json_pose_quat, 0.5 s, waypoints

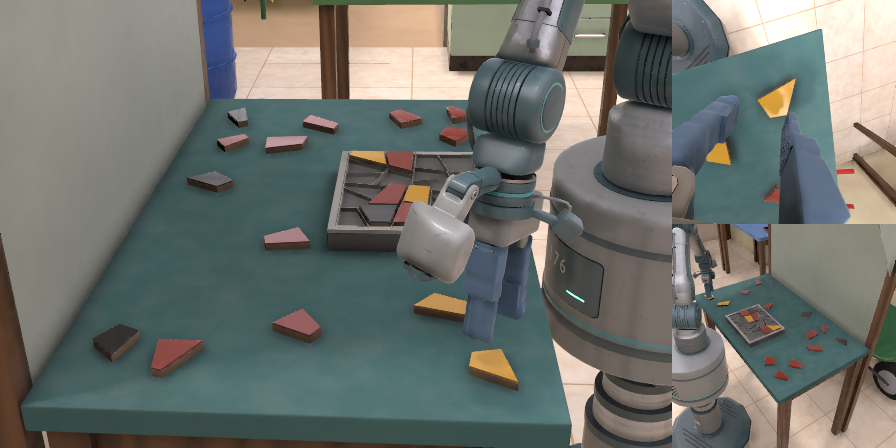R 456 269 57, 15 8 -98, 83 54 17, 54. Base. Camera 870 1006 604, -29 -85 -45, -94 33 -2
{"arm": {"position": [0.456, 0.269, 0.057], "rotation": [0.047, 0.475, 0.875, 0.074], "gripper": 0.054}, "base": [0.000, 0.000, 0.000]}

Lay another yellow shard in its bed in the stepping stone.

{"arm": {"position": [0.457, 0.292, 0.032], "rotation": [0.042, 0.442, 0.892, 0.083]}}
